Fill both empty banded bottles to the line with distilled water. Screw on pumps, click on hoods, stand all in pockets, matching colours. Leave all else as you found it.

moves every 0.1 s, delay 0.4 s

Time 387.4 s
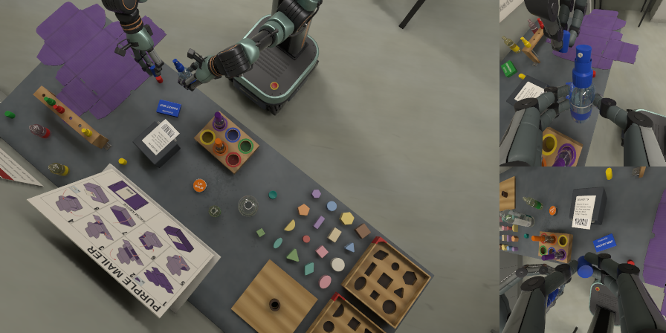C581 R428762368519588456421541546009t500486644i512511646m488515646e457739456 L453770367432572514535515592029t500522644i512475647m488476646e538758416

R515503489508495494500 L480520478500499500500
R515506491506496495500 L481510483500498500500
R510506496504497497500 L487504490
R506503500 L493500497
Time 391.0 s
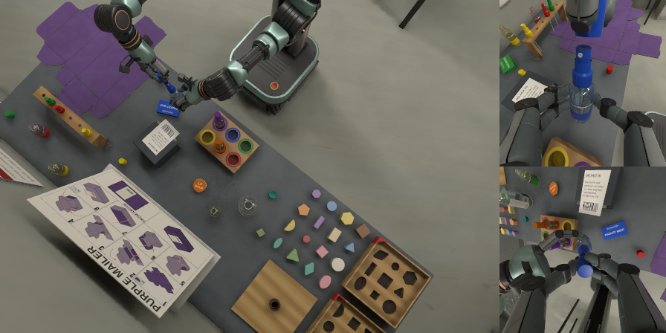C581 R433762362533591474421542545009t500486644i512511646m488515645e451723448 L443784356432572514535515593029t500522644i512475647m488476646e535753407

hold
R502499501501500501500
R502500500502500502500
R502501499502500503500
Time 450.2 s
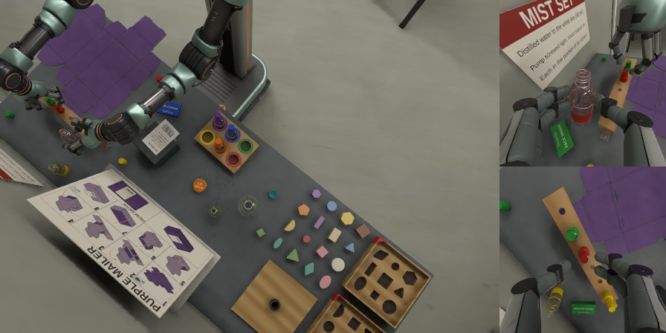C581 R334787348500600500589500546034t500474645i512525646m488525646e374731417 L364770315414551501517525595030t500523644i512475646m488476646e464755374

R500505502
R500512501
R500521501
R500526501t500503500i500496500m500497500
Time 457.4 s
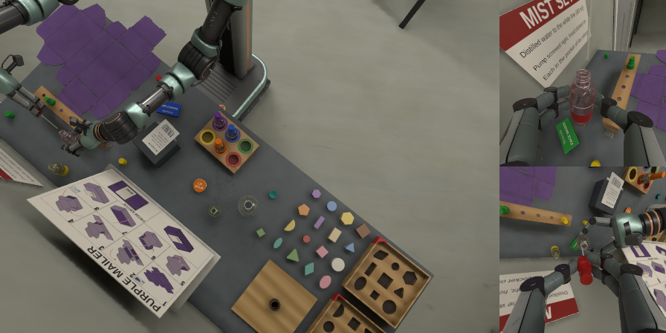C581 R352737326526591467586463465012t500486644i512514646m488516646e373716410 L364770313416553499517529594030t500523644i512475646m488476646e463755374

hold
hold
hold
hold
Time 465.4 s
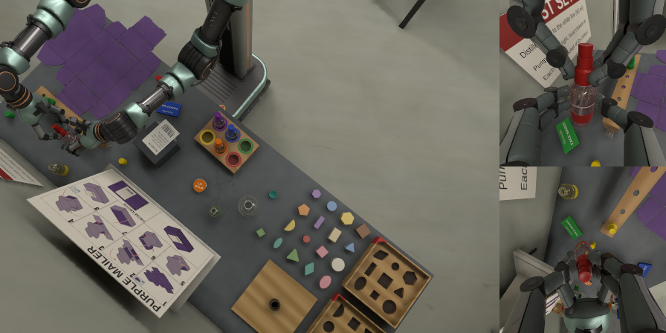C581 R359760316520593469518528594012t500485645i512515646m488514645e379716408 L364770313416554499518530594031t500524645i512476646m488476646e463755374

R501499502498491503500t500498500i500502500m500502500
R501499502497486505500t500498500i500503500m500504500
R501498502495478508500t500497500i500504500m500505500
R501498503493470510500t500494500i500507500m500507501
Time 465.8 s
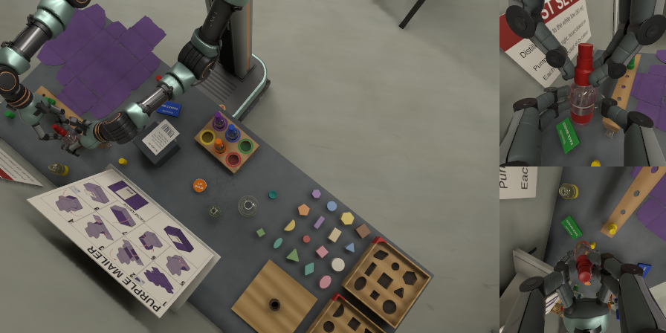C581 R359760317520593469515529595015t500483645i512515646m488514645e379717408 L364770313416554499517530594031t500524645i512476646m488476646e463755374

R502498503492460513500m500506501
R502499503490453516500m500504501
R502499502489450517500i500501500
R502499502489449517500
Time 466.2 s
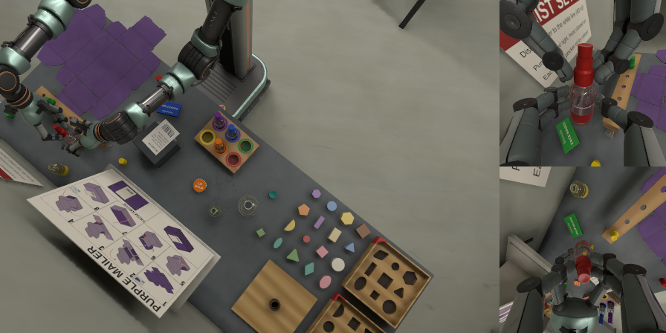C581 R359759317520593468484535592024t500479645i512520646m488520645e380717408 L364770313416554499517529594031t500524645i512475646m488476646e463755374

R501498502490450517500
R501499503489449518500
R501499503489450517500
R501500504489449517500
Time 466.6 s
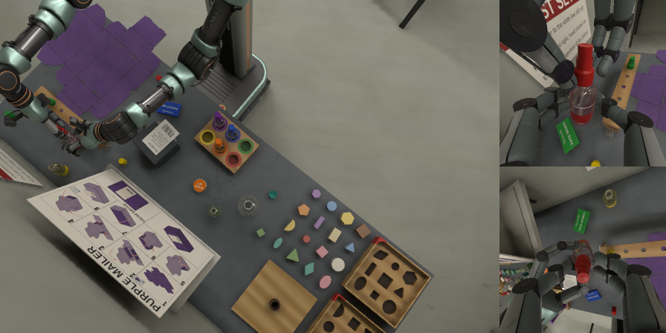C581 R360759317520593469424535555031t500476645i512524646m488523646e380717408 L364770313416553499517529594031t500524645i512475646m488476646e463755374

R501499503489450517500
R501500503489450517500
R501499503490450517500
R500499503490450517500
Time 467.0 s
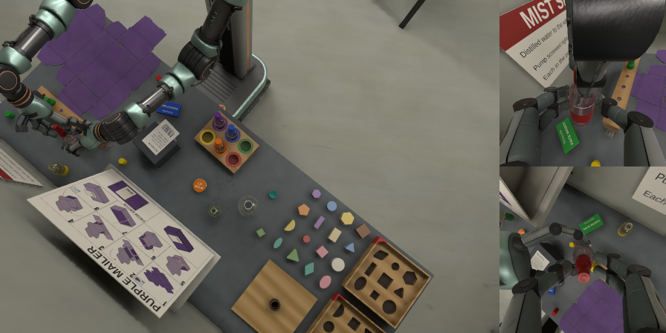C581 R360759317520593469402516484031t500475645i512524646m488523646e380718408 L364770313416553499517529594031t500524645i512475646m488476646e463755374

R500498503489449518500
R500499503489451517500
R500499502491457515500
R500499502492463512500t500503500i500496500m500496500
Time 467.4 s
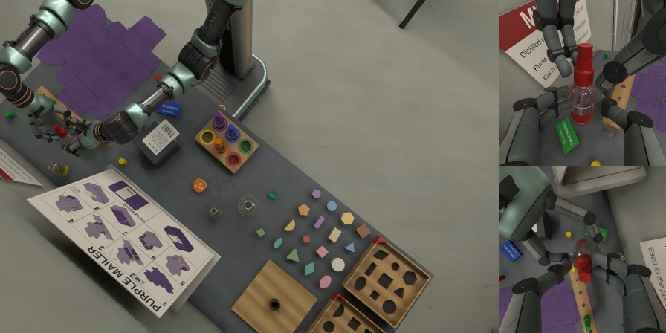C581 R360760317520593469429492430031t500475645i512524646m488523646e380718408 L364770313416553499517529594031t500524645i512475646m488476646e463755374

R500499502494472509500t500504500
R500499502496479507500i500496500m500496500
R500499502497487505500t500504500i500496500m500496500
R501499502498493503500t500504500i500496500m500496500
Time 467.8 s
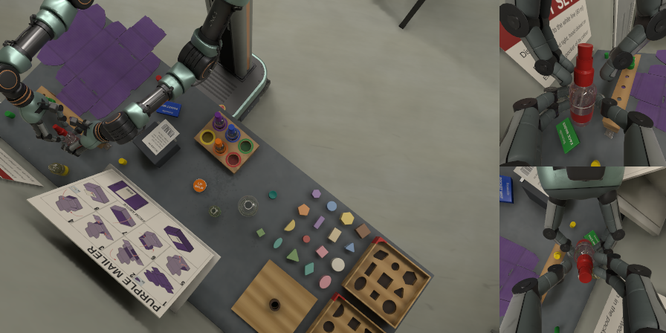C581 R359760318520593468496469405029t500476645i512523646m488523646e380719408 L364770313416553499517529594031t500524645i512475646m488476646e463755374

R501500502500499500500i500496500m500496500
R501499502501502499500t500504500i500501500m500495500
Rt500499500i500499500m500500501
R501499503500501500500t500510496i500491497m500492497
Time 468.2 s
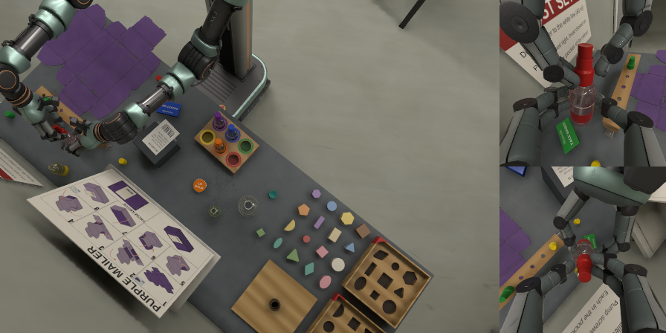C581 R359760318520593468519465408020t500481645i512519647m488518646e380719409 L364770313416554499517529594031t500524645i512476646m488476646e463755374

Rt500519491i500483493m500485493
R501499502t500517492i500485494
Rt500519491i500484493m500484493
Ri500484494
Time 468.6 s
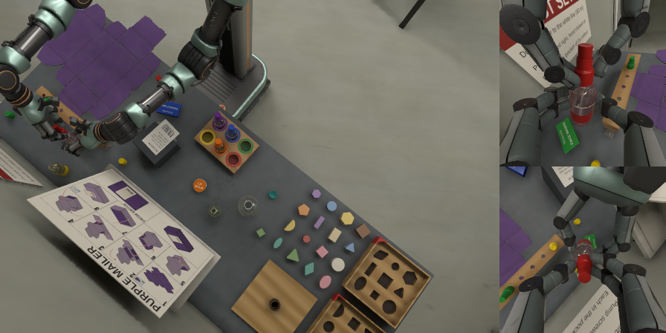C581 R359760317520593469517465408017t500483645i512517647m488516647e380718408 L364770313416554499517529594031t500524645i512476646m488476646e463755374

Rt500519491m500484493
Rt500520491i500483494m500483493
R501499503500503499500t500521490
R501499503503514495500i500483493m500482492
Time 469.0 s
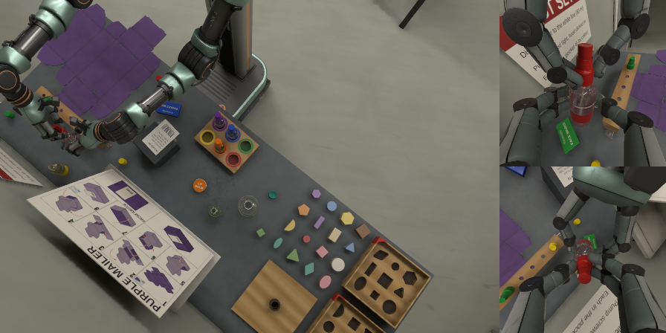C581 R359760317520593469517465408013t500485644i512516646m488515646e380718408 L364770313415553499517530594031t500524645i512476646m488476646e463755374

R502499502506527491500t500521489i500482492
R501498502508538488500t500522489m500481492
R502498502509545485500i500481492m500480491
R502498502510547484500t500523488
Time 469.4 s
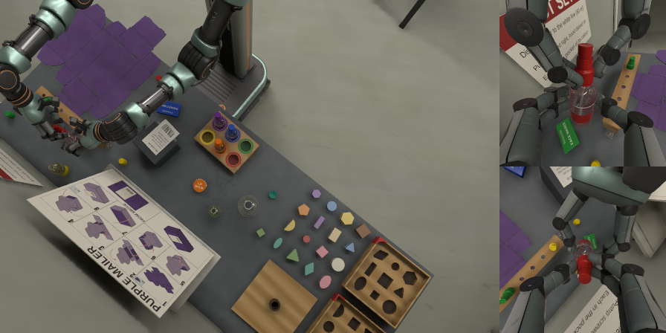C581 R359760318520593468513465407013t500485644i512516646m488515646e380719408 L364770313416554499517529594031t500524645i512476646m488476646e463755374

R502498501510548483500t500524487i500480491m500479490
R501498501509545485500t500525487i500479491m500478490
R501498501508542486500t500526485i500478490m500477489
R501498501508539487500t500526486
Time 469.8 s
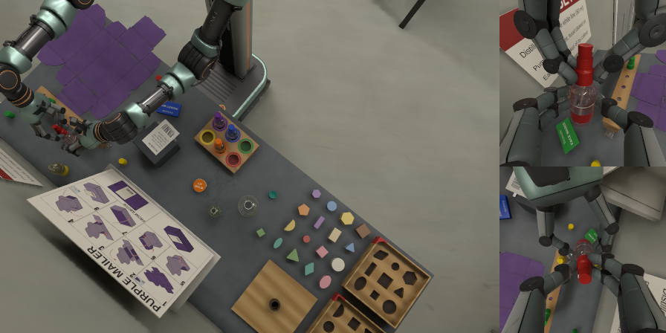C581 R360760317520593468457479412013t500485644i512515646m488515646e380719408 L364770313416554499517529594031t500524645i512476646m488476646e463755374

R501498501508539487500
R500498502508538487500
R500498502508539486500
R500498502508539487500
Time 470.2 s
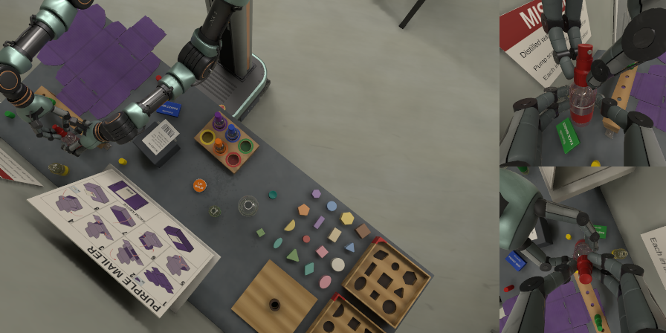C581 R360760317520593468409506460012t500485644i512515646m488515646e380718408 L364770313416554499517529594031t500524645i512475646m488476646e463755374

R500498501508540487500
R500498501508539487500
R500498502508539486500
R500498502508539487500
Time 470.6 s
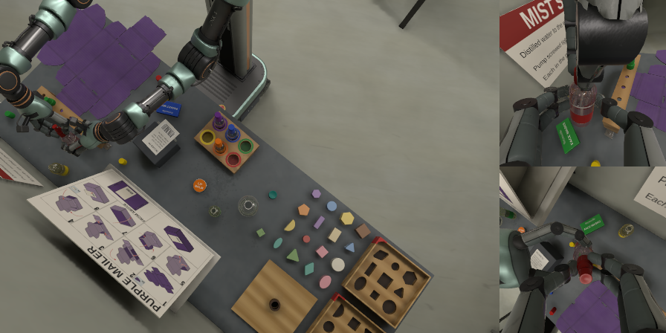C581 R360760317520593469404525514012t500485644i512515646m488515646e380717408 L364770313416554499517529594031t500524645i512476646m488476646e463755374

R499498502508537488500
R500498502506528491500
R501499503498492503500 L501499501500500500500
hold
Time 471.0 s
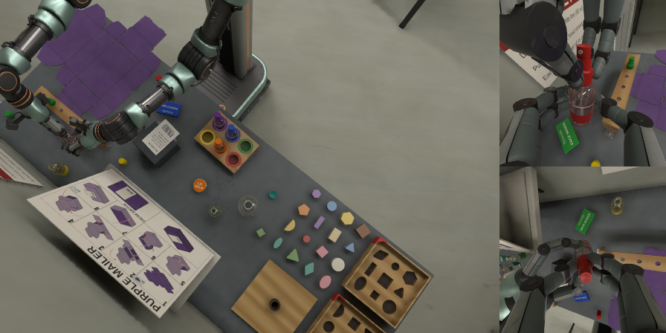C581 R360760316520593468432536564012t500485644i512515646m488514646e380717408 L364770313416554499518529594031t500523644i512475647m488475647e463755374

hold
R501498502
hold
hold
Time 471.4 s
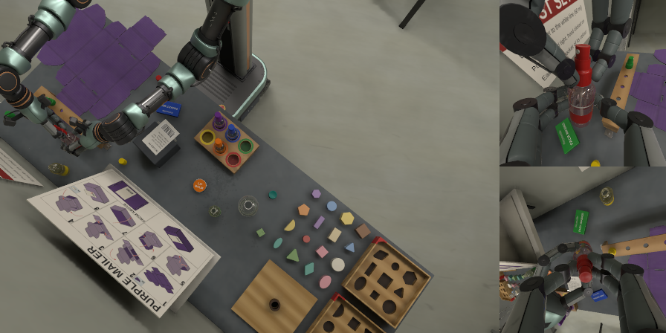C581 R360760316520593468436537567012t500485644i512515646m488513645e380717408 L364770313416554500519529594031t500522644i512474647m488474647e463754374

hold
Ri500479490m500480491
Rt500520491i500483493m500485494
Rt500519491i500484493
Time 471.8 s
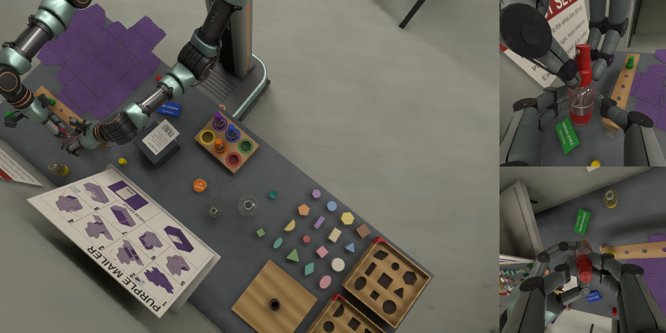C581 R360760316520593468436537568012t500485644i512515646m488513645e380717408 L364770313416554500518529594031t500522644i512474647m488474647e463755374

Rm500485494
hold
R500499503500502499500
R500499503501507498500
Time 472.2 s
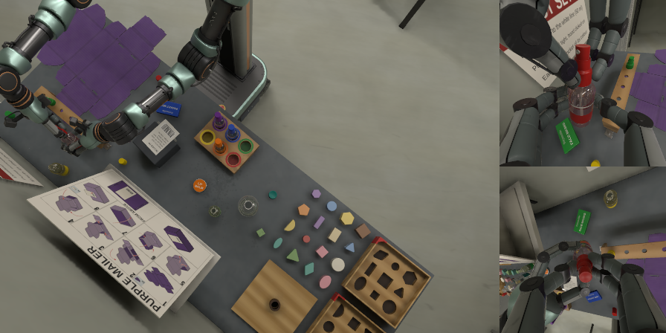C581 R360760316520593468436537568012t500485644i512516646m488514646e380717408 L364770313416554500518529594031t500522644i512474647m488474647e463755374

R500499502502510496500
R501498502503511496500t500521490i500483493m500484493
R500498502503512496500t500523488i500480492m500481492
R501498502502512496500t500526486i500478490m500479490
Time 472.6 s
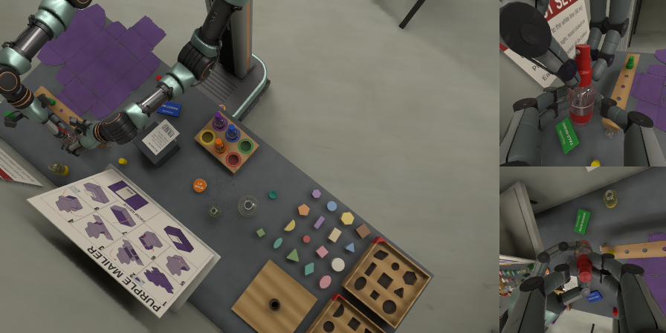C581 R360760316520593468439537570012t500485644i512515646m488514646e380717408 L364770313416554500518529594031t500522644i512474647m488474647e463755374

R501498503501510497500t500527485i500478490m500478490
R501499503
R501499502500497501500 L501499501500500500500
hold
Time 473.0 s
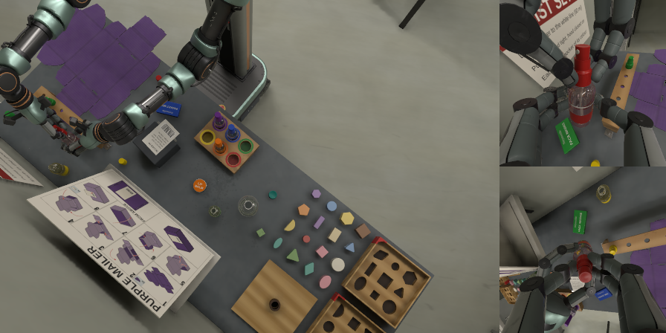C581 R360760316520593468453537580012t500485644i512515646m488514646e379716408 L364770313416554500519529594031t500522643i512474647m488474647e463754374

R500498502500499500500 L500498501
hold
hold
hold
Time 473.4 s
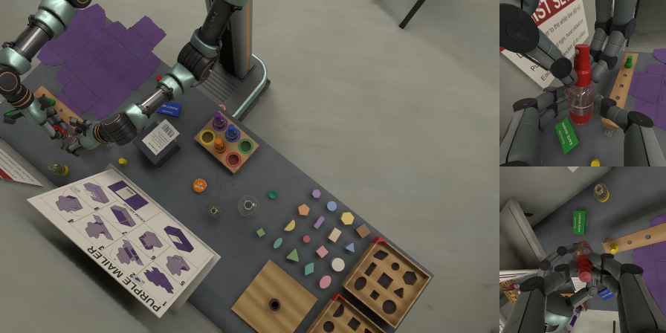C581 R360760316520593469453537580012t500485644i512515646m488514646e379716408 L364770313416555502520529594031t500522643i512474647m488474647e463754373

hold
hold
hold
hold
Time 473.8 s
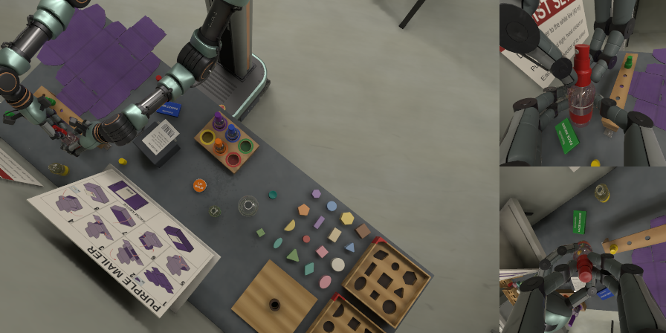C581 R360760316520593468453537580012t500485644i512515646m488514646e379716408 L364770313416554501520529594031t500522643i512474647m488474647e463754373

hold
hold
Rt500517492i500486494m500486494
Rt500503499i500497499m500497499
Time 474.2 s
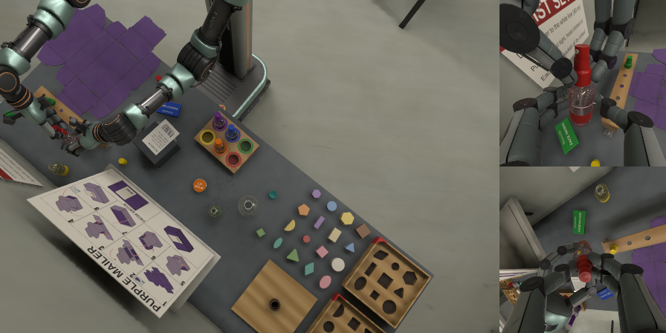C581 R360760316520593469453537580012t500485644i512515646m488514646e379716408 L364770313416554501520529594031t500522643i512474647m488474647e463754373

Rt500499500i500501500m500501500
Rt500498500i500503500m500502500
Rt500497500i500504500m500503500
Rt500494500i500507500m500507500
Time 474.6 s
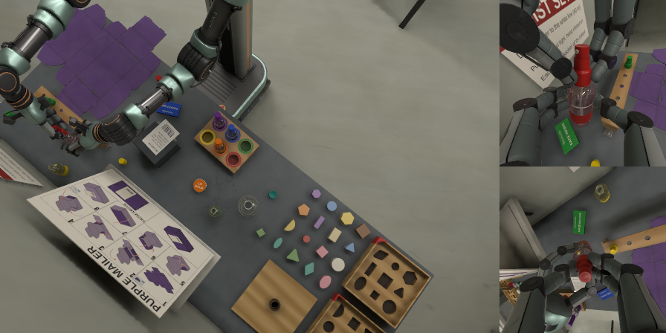C581 R360760316520593468453537580013t500484644i512515646m488515646e379716408 L364770313416554501520529594031t500522643i512474647m488474647e463754373

Rt500492500i500508500m500509500
Ri500506500m500506500
Rt500497500i500503500
Rt500499501
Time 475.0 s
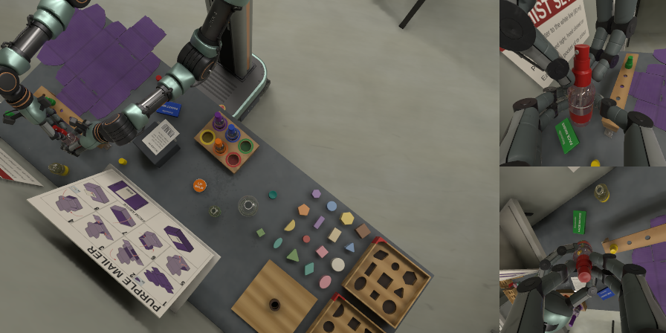C581 R360760316520593468454537580022t500480645i512519646m488519646e379716408 L364770313416554501519529594031t500522643i512474647m488474647e463754373

hold
hold
R501496503
R500491505
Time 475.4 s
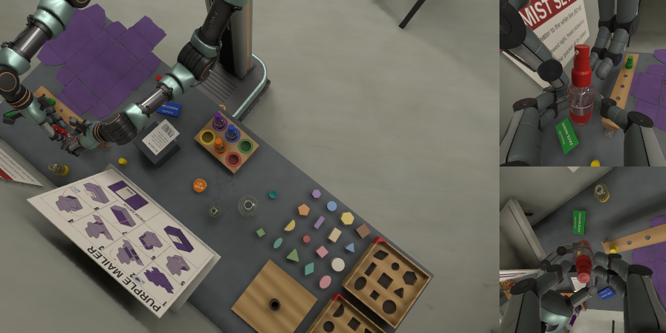C581 R360760316520593468454537580034t500474645i512525646m488525646e379716408 L364770313416554501519529594031t500522643i512474647m488474647e463754373

R498483508
R495473511
R490468518501499501500
R483474528503495503500
